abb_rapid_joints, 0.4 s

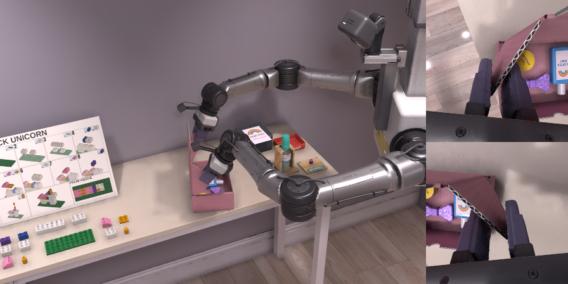R joints 87 25 -84 66 78 -70 18, 722 -147 173, 37 16 -91, 41 -91 0, 21. L joints 85 26 -86 87 55 -73 61, 674 93 167, 57 -3 -82, -6 -100 0, 15. Torso joints 315. Base. Camera 506 1574 1281, 8 -83 -55, -100 -7 -4
T_ROB_R: MoveAbsJ [86.8,25.1,-84.0,66.5,78.0,-70.3,18.2], vmax, fine, tool0;
T_ROB_R: g_MoveTo 21.0;
T_ROB_L: MoveAbsJ [84.9,25.6,-86.1,86.9,54.9,-73.4,61.4], vmax, fine, tool0;
T_ROB_L: g_MoveTo 14.8;
Set_torso [314.9];
Set_base [0.0,0.0,0.0];

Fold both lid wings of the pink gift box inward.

T_ROB_R: MoveAbsJ [87.5,23.0,-85.6,71.0,71.3,-74.1,41.5], vmax, fine, tool0;
T_ROB_R: g_MoveTo 7.7;
T_ROB_L: MoveAbsJ [84.0,19.2,-87.6,87.3,43.3,-83.3,82.1], vmax, fine, tool0;
T_ROB_L: g_MoveTo 5.9;
